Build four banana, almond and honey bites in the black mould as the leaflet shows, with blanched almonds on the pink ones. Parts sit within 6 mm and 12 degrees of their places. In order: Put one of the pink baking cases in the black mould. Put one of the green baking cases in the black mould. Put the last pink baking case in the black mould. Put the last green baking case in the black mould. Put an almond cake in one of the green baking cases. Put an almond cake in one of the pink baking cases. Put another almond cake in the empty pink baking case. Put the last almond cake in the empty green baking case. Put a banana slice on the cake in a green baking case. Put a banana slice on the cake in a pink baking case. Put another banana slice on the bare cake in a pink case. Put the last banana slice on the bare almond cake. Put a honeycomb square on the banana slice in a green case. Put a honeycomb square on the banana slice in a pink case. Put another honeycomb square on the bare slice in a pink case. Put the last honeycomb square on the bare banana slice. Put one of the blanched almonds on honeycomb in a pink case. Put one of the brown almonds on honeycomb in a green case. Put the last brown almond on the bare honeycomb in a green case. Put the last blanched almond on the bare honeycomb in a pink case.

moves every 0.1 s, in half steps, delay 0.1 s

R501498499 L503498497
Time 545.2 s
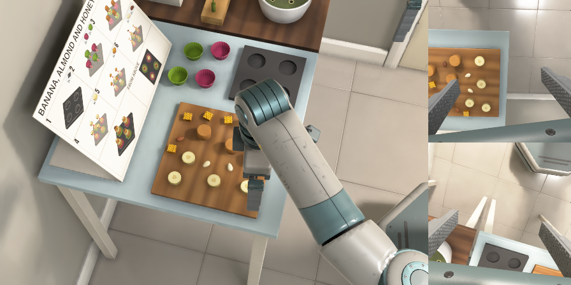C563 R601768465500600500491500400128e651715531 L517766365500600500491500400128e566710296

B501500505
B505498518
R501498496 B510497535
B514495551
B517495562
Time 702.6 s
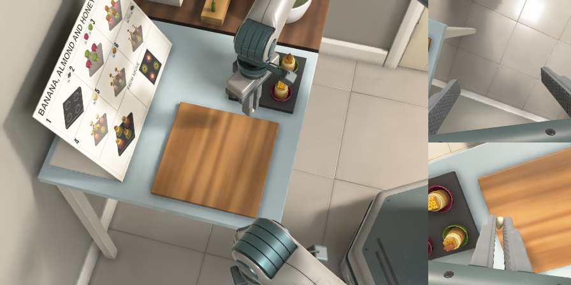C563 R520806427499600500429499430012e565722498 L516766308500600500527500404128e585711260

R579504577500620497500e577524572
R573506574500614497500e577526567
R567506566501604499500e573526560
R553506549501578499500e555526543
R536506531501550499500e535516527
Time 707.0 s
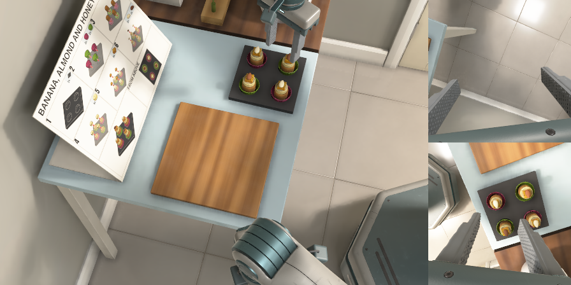C563 R536778448500600499428500569060e587722516 L516766308500600500527500404128e585711260

hold
hold
hold
hold
hold
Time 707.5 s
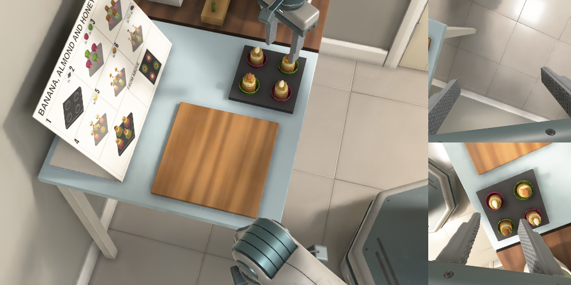C563 R536778448500600500430500572060e587722516 L516766308500600500527500404128e585711260

hold
hold
hold
hold
hold
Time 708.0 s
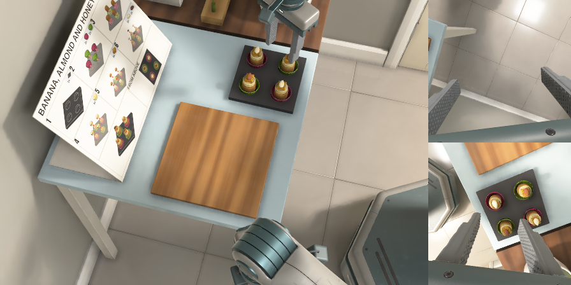C563 R536778448500600500430500572060e587722516 L516766308500600500527500404128e585711260

done
